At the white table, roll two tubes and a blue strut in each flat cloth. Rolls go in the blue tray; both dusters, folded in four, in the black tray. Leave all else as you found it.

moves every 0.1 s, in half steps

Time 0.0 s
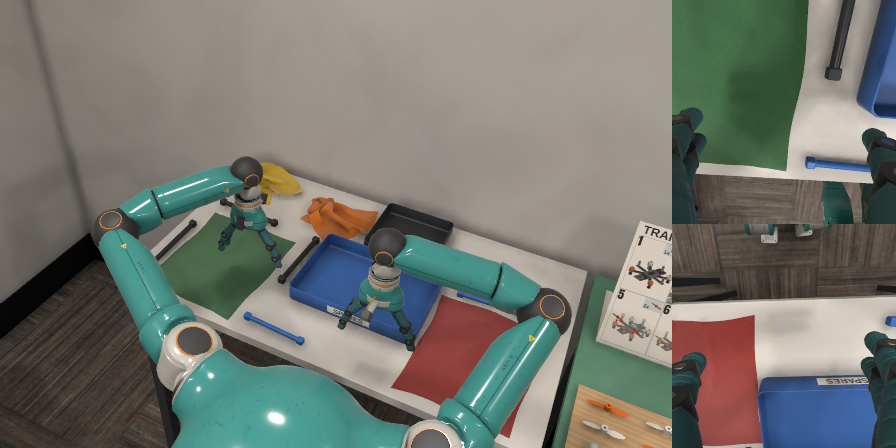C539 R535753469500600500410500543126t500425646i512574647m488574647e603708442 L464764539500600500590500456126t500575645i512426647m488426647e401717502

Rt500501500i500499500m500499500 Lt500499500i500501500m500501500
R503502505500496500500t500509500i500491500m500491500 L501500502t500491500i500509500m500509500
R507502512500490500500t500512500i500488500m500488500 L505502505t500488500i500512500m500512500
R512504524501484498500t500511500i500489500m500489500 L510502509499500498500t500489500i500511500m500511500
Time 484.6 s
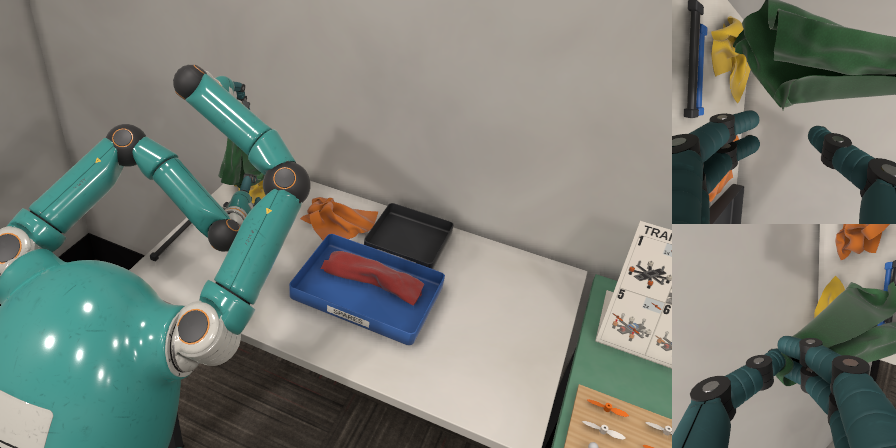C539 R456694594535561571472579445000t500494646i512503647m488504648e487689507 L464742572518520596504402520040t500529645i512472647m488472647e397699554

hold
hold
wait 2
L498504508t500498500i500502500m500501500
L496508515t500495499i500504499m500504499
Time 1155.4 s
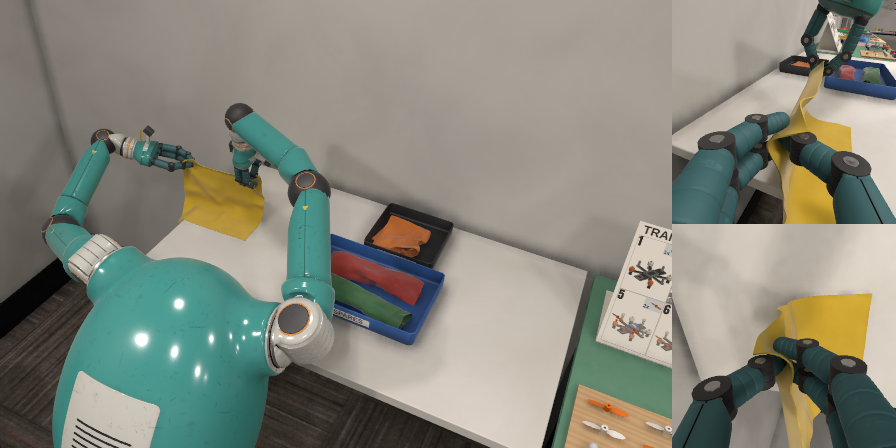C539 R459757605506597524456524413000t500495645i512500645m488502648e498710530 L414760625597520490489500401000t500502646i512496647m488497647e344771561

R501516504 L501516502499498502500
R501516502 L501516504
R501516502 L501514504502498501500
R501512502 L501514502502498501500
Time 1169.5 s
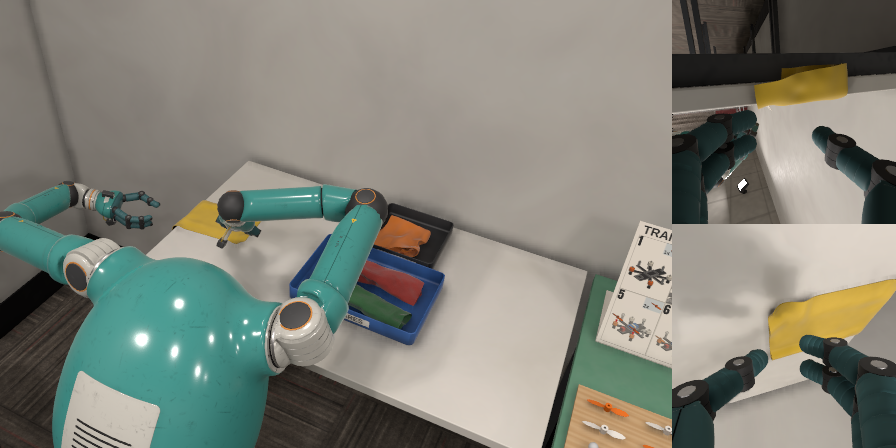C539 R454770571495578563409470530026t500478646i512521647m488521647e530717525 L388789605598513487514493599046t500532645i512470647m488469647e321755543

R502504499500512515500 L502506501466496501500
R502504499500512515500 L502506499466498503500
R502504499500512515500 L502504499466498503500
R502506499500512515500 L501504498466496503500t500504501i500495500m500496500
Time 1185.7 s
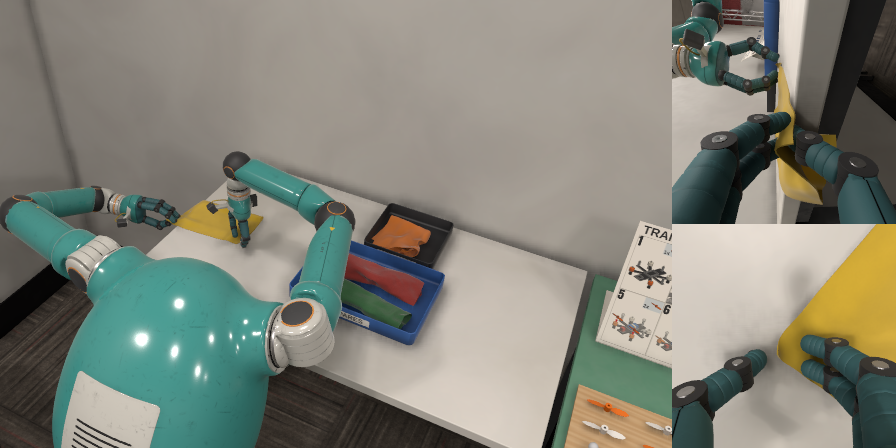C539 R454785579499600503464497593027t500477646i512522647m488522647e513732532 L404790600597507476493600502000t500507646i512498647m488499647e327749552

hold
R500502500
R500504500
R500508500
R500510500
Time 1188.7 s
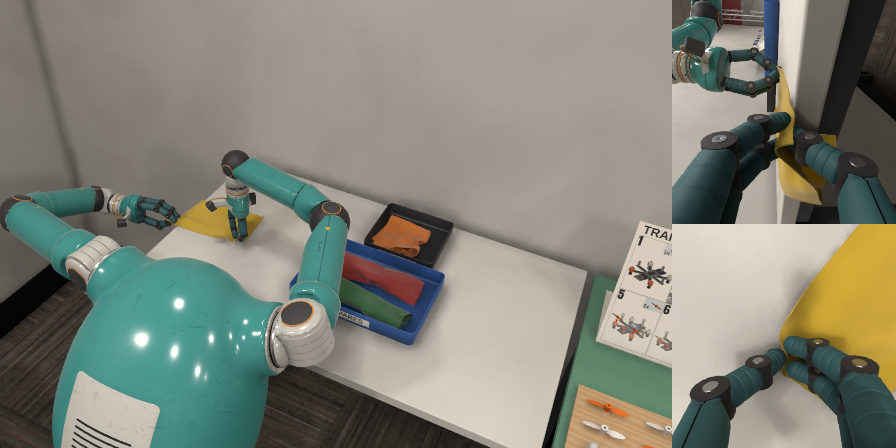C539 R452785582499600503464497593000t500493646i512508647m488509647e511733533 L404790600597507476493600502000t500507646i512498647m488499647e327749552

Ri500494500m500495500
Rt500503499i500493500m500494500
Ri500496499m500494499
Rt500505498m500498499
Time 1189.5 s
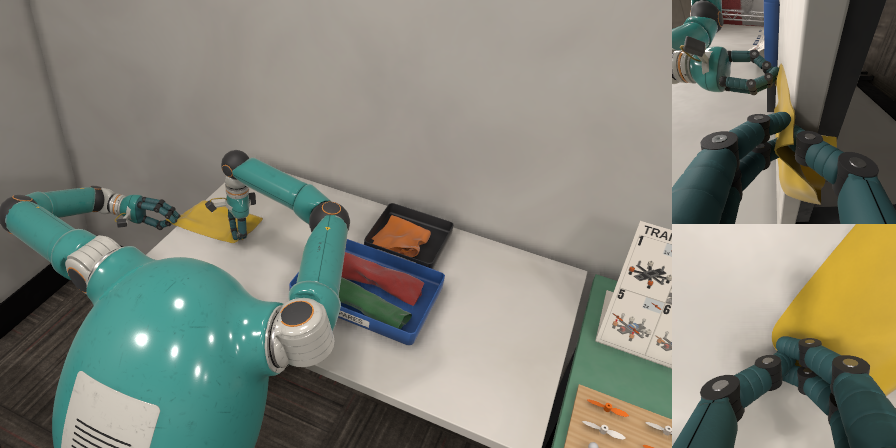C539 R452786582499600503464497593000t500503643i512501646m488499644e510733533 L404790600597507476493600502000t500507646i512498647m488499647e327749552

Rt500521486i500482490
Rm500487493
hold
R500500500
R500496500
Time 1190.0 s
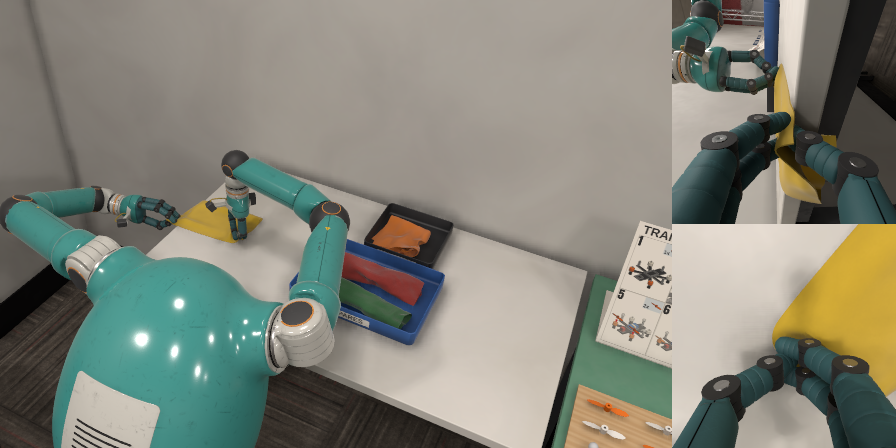C539 R452785582499600503464497593000t500503643i512501646m488498644e510733533 L404790600597507476493600502000t500507646i512498647m488499647e327749552

R501494498
R503490497
R504488495t500519487i500483491m500489494
R502488492502500501500t500506494i500494496m500499498
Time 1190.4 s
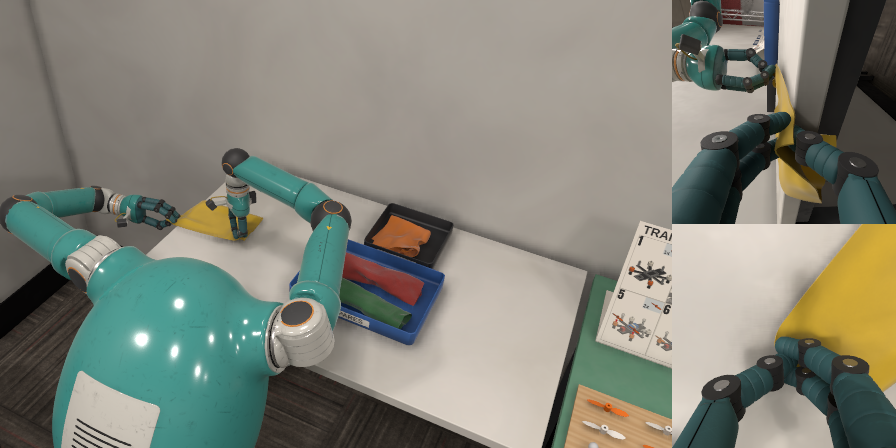C539 R453783581499600503465497593000t500503643i512501646m488498644e511732533 L404790600597507476493600502000t500507646i512498647m488499647e327749552

R503488490506500502500t500485501i500512500m500515502
R505488491508500502500t500476502i500517500m500518502
R505490489508500502500t500474503i500518501m500517503
R504492487507500504500t500476504i500517502m500520505
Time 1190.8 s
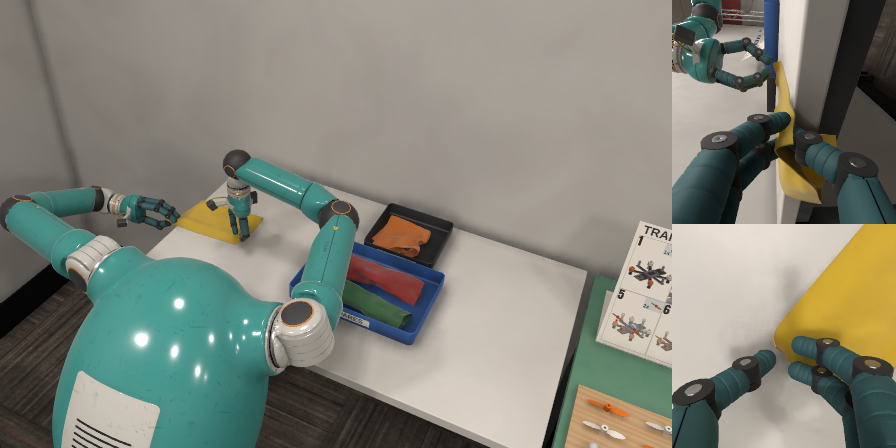C539 R454781579498600508464492593011t500485644i512514645m488511645e516731532 L404790600597507476493600502000t500507646i512498647m488499647e327749552

R504494487507500504500t500491501i500509501m500512502
R503496488506500502500m500508501
R503498490504500501500
R502498494
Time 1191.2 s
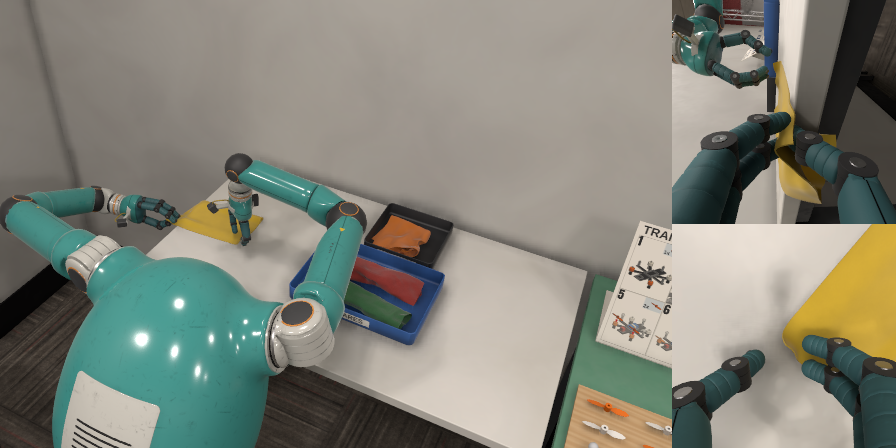C539 R454780576496599512465487593030t500476645i512523646m488523647e520731531 L404790600597507476493600502000t500507646i512498647m488499647e327749552

hold
hold
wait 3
R500500500502500501500
hold
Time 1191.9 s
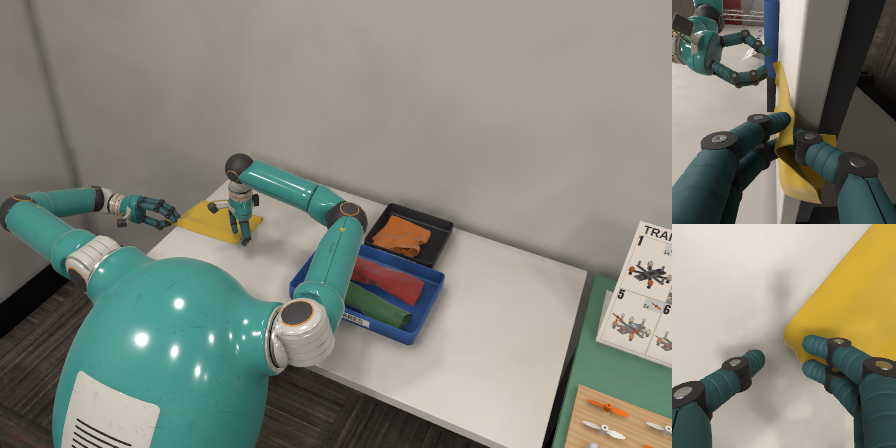C539 R454780576496599513465487593030t500476645i512523646m488523647e520731530 L404790600597507476493600502000t500507646i512498647m488499647e327749552

hold
R497500503498492499500t500499500i500501500m500502500
R495500505496484499500
R492498506497480497500m500501500
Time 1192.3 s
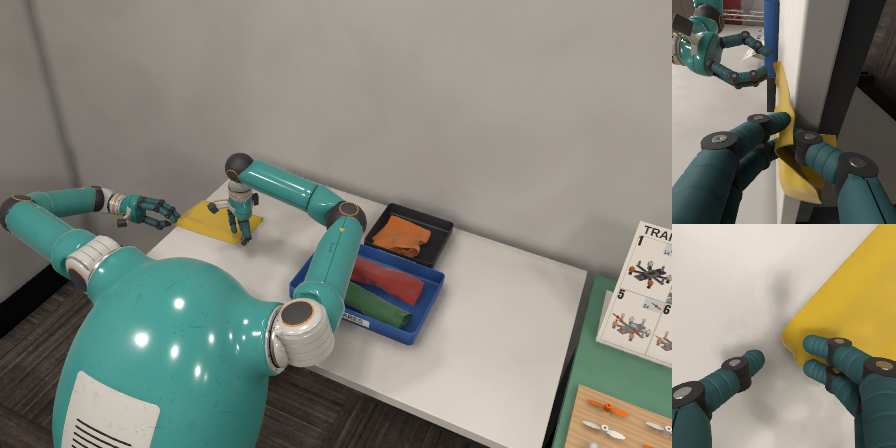C539 R454780577495599511460488591032t500475645i512524646m488524647e519731531 L404790600597507476493600502000t500507646i512498647m488499647e327749552

R491498508499478498500i500501500
R490498507497474497500
R488500507497472497500
R488500507497470497500
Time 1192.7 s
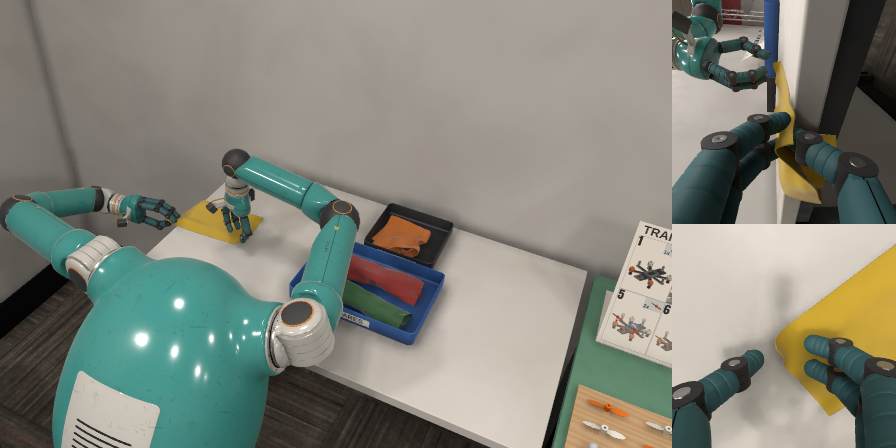C539 R452780578496600508443491582033t500475645i512524646m488524647e515731532 L404790600597507476493600502000t500507646i512498647m488499647e327749552

R488500507497470497500
R487500509497470497500
R487502509497470497500
R488504507497470497500
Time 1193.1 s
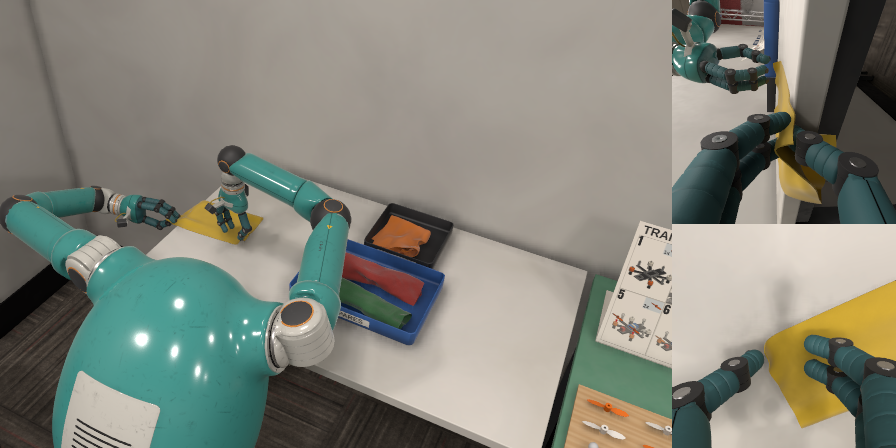C539 R449780580496600505426494567033t500475645i512525646m488524647e510731533 L404790600597507476493600502000t500507646i512498647m488499647e327749552

R488508505497470497500
R488512505499474498500
R490514506498476499500e485500502
R493512504498480499500
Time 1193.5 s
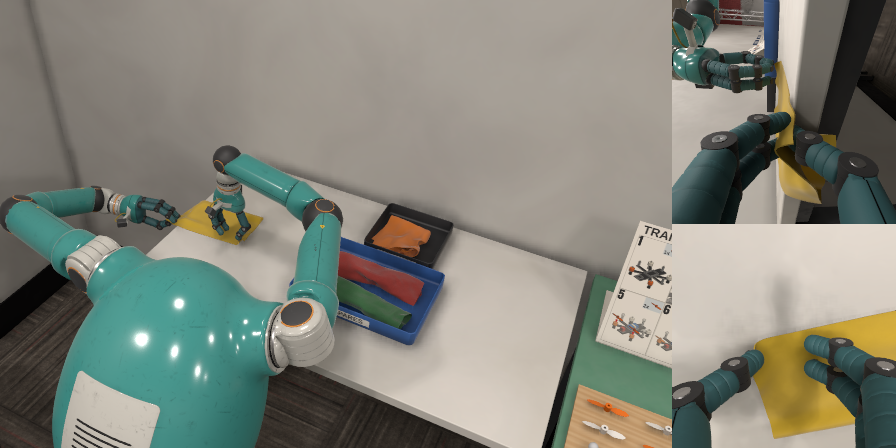C539 R447782581497600502415496553033t500475645i512525646m488524647e506731533 L404790600597507476493600502000t500507646i512498647m488499647e327749552

R493510502498484499500
R496506501498490499500
hold
hold
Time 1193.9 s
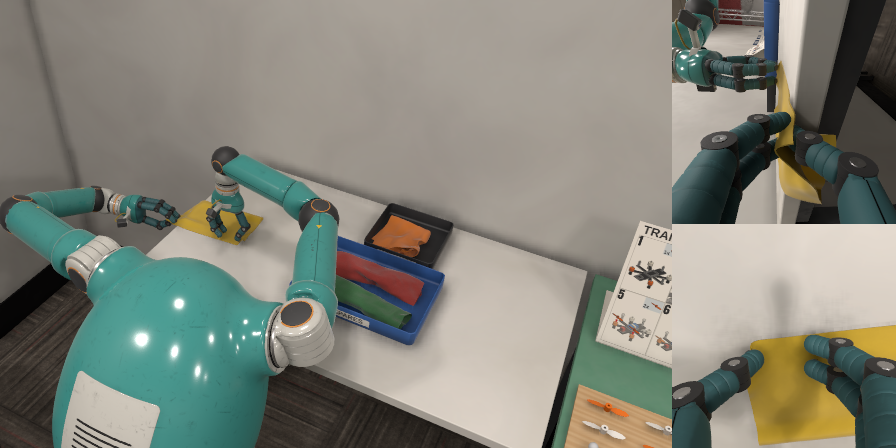C539 R445783581497600501410497544033t500475645i512525646m488524647e504732533 L404790600597507476493600502000t500507646i512498647m488499647e327749552

R500502500
R500506500
R500512500
R500514500
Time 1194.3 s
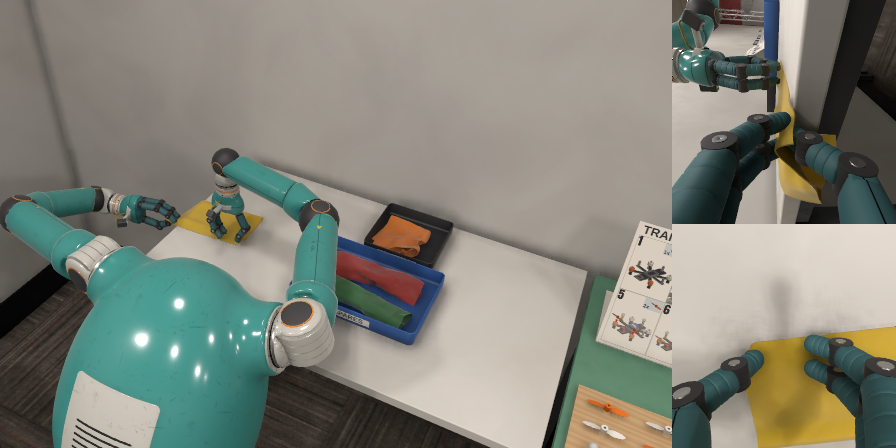C539 R445785581497600501410497544033t500475645i512525646m488524647e504732534 L404790600597507476493600502000t500507646i512498647m488499647e327749552

R500514500
R500512500
R500510500
R500508500500500500500
Rt500499501
R500506500
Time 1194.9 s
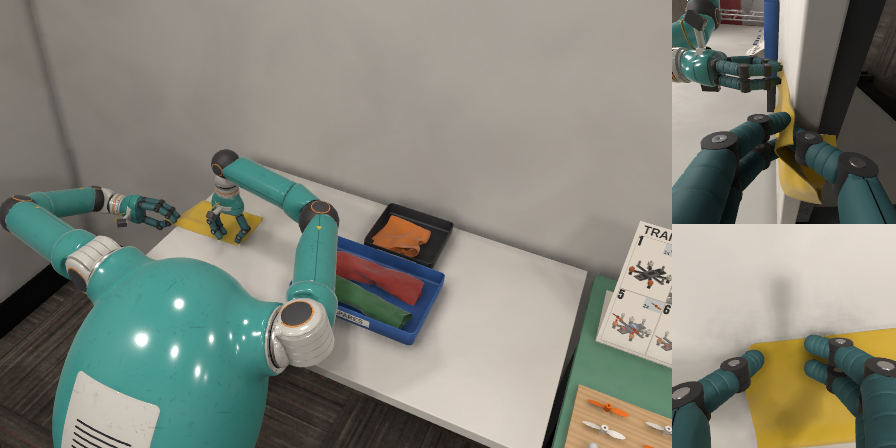C539 R445785581498600501410498544033t500475645i512525646m488524646e504733534 L404790600597507476493600502000t500507646i512498647m488499647e327749552

hold
hold
R500504500
hold
R500506500
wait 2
R499506502t500504500i500495500m500495500
R498506501t500505500
R495504503m500495500
R493504502t500504500i500495500m500495500
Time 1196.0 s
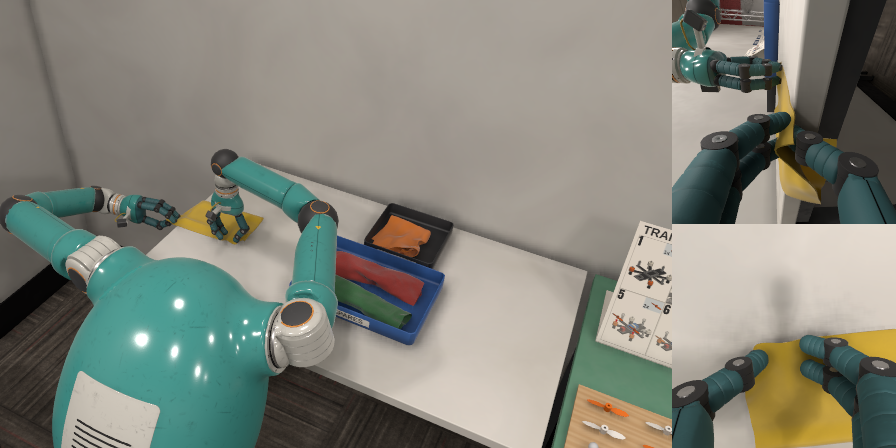C539 R445785582498600501410498544024t500479645i512520646m488520646e504733534 L404790600597507476493600502000t500507646i512498647m488499647e327749552

R493506502t500504500i500495500m500495500
R493506502t500504500m500495500
R495504503t500504500i500495500m500495500
R495504503t500504500i500495500m500496500
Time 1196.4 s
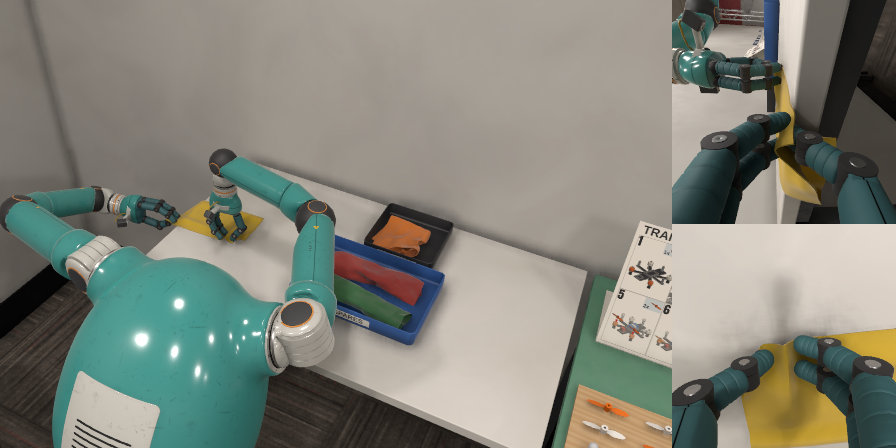C539 R444785582498600501410497544015t500484645i512515646m488515646e502733534 L404790600597507476493600502000t500507646i512498647m488499647e327749552

R495506503m500496500
R493506502t500503501i500495500m500496500
R493504502t500503501i500495500m500496500
R495504503t500503500i500495500m500496500
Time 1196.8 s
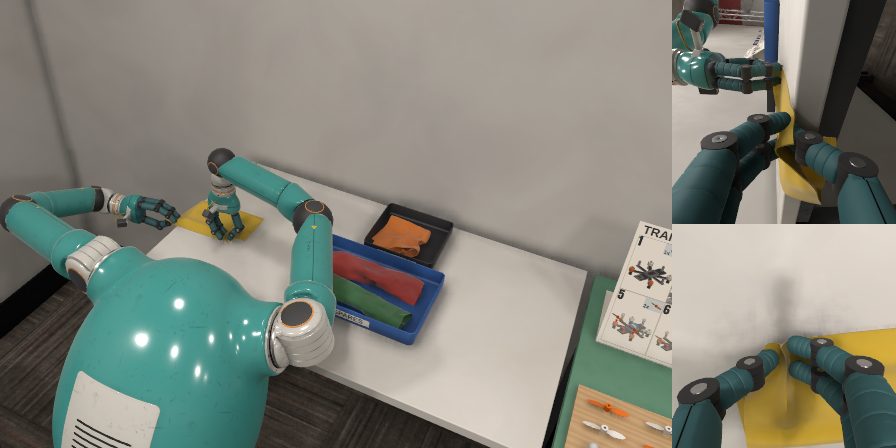C539 R443785583498600501410497544005t500488645i512510647m488511646e501733534 L404790600597507476493600502000t500507646i512498647m488499647e327749552

R495506503t500504500i500495500m500496500
Rt500504500i500495500m500496500
Ri500495500m500496501
Rt500504500i500494499m500496500
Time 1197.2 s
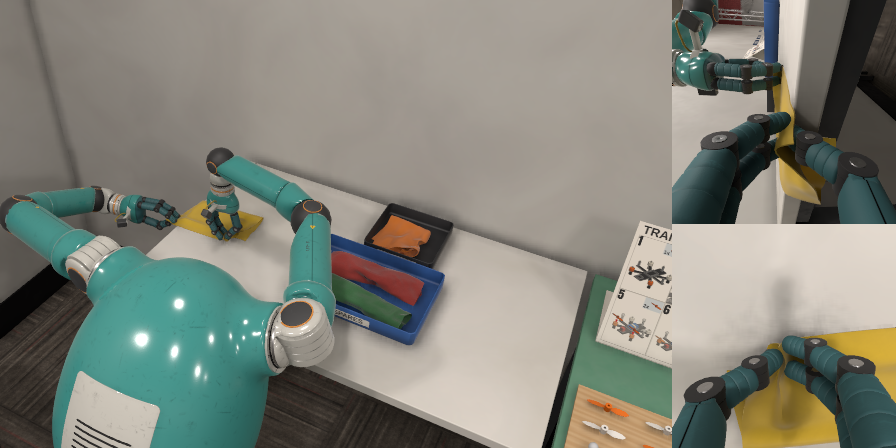C539 R442785583498600501410497544000t500491645i512507647m488507646e500733534 L404790600597507476493600502000t500507646i512498647m488499647e327749552

Rt500499500i500494499m500495500
Ri500497499m500494500
Rt500506497i500494497m500496498
Rt500517492i500487493m500489494
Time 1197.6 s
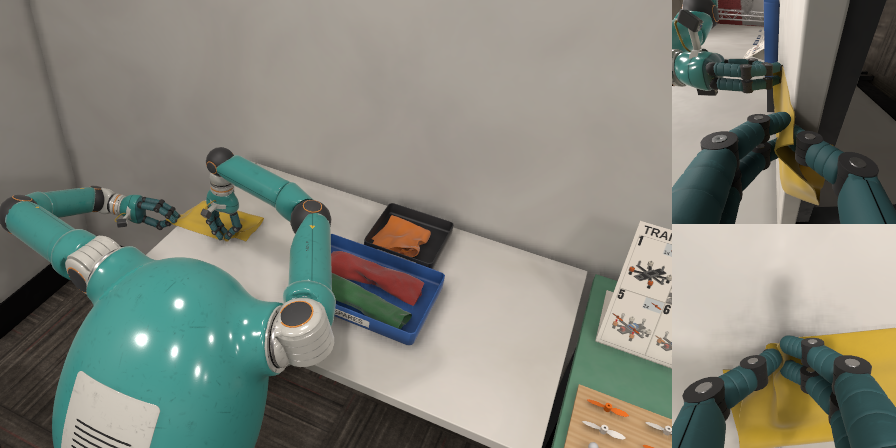C539 R442785583497600501410497544000t500489646i512505648m488504647e500733534 L404790600597507476493600502000t500507646i512498647m488499647e327749552

Rt500525486i500480489m500483490
Rt500527485i500478488m500481489
hold
Ri500479489
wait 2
R502498501500500500500 L498496501498500501500
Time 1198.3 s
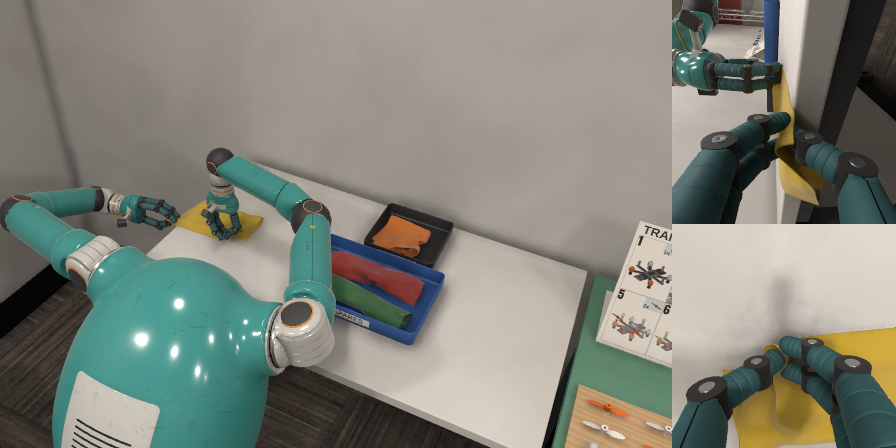C539 R442785583497600501410497544000t500492645i512504647m488503646e500733534 L404790600597507476493600501000t500507646i512498647m488499647e327749552

R502492501502500499500 L499488504496500501500
R501488502 L499484504494500500500
R503484505502500499500 L499482504491500502500
R502480507504500499500 L501480504491500504500
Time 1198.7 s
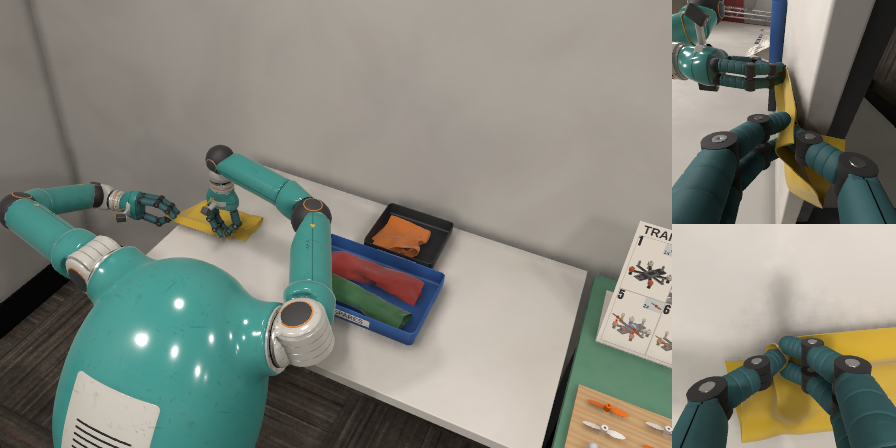C539 R442783584498600503410497544000t500493645i512504647m488503646e500731534 L404786601597507476492600496000t500507646i512498647m488499647e327747552

R502480507 L500478506491500502500
R502480507504500501500 L502478507489500501500
R502480509506500502500 L502478509489498503500
R506480510506500502500 L502478509488498505500
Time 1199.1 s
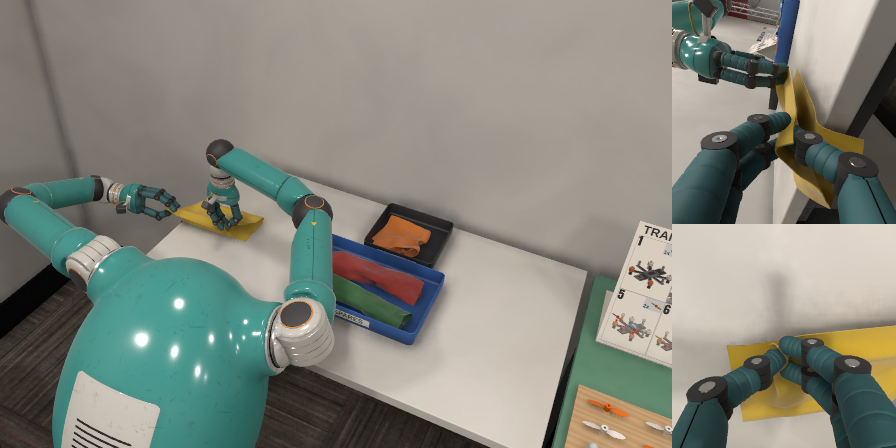C539 R443778586497600507410495544000t500493645i512504647m488503646e501729534 L404782603597507476489599488000t500507646i512498647m488499647e327744553

R505478512506500502500 L503476511486498504500
R506476514506500502500 L504476514486498504500
R508476517505500504500 L506476516486496504500
R510478517505500504500 L506476516486496504500
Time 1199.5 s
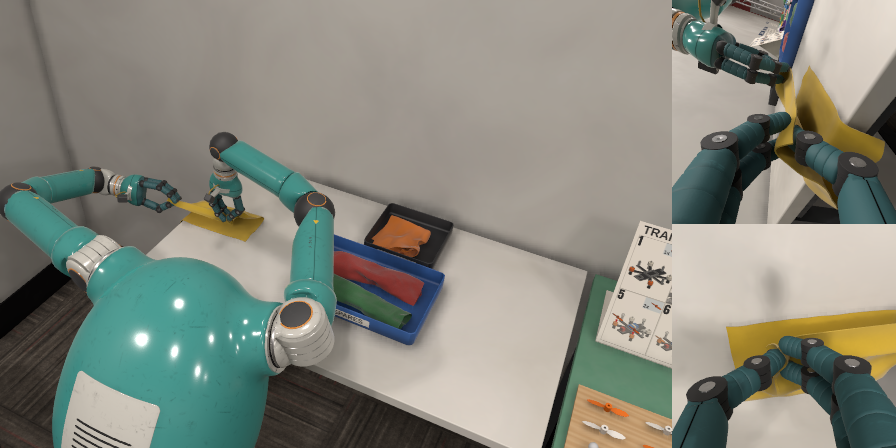C539 R444773589495599511410491543000t500493645i512504647m488503646e502727533 L406776606597508477486597478000t500507646i512498647m488499647e327741554

R510480517505500504500 L508476517486496506500
R509482519505500504500 L509478519486496506500
R509486521506500502500 L509480521486496504500
R509488521508500502500 L509486521486496504500
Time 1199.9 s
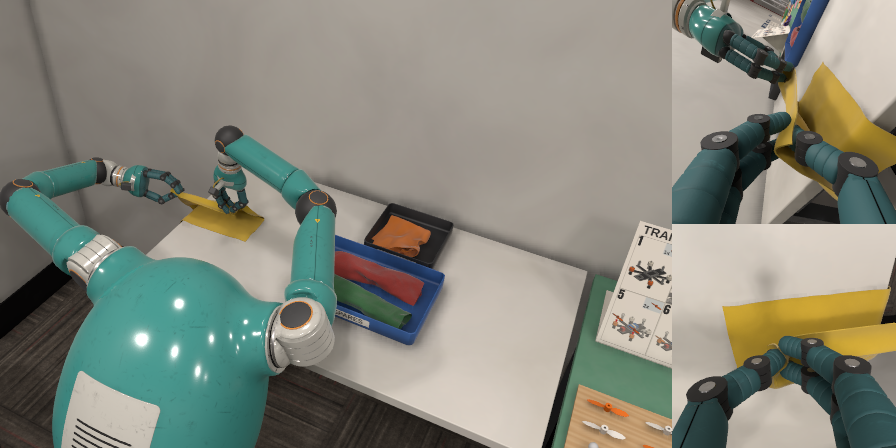C539 R446770593493599515410487543000t500493645i512504647m488503646e502725533 L408772610597510479483593467000t500507646i512498647m488500647e329740555

R510490522507500504500 L508488523486494504500
R512492524507500506500 L510490524488494505500
R511494526507500506500 L509492526488494505500
R512494524505500504500 L511492526488492505500
